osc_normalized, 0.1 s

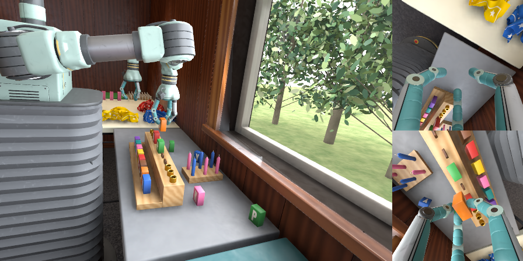R 455 -21 186, -1 0 -100, -48 88 1, 20, tips 0 -13 147, 25 14 149, -11 8 146. L 364 398 203, 0 0 -100, 54 84 0, 49, tips 0 33 146, 28 -17 147, -28 -17 147. Base. Camera 230 -884 427, 37 88 -29, 93 -36 11

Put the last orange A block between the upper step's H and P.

[-0.003, -0.001, -0.070, 0.000, 0.000, 0.000, 0.92, 0.000, 0.000, 0.000, 0.000, 0.000, 0.000, 0.000, 0.000, 0.000, 0.000, 0.000, 0.000, 0.000, 0.000, 0.000, 0.30, 0.000, 0.000, 0.000, 0.000, 0.000, 0.000, 0.000, 0.000, 0.000, 0.000, 0.000, 0.000]
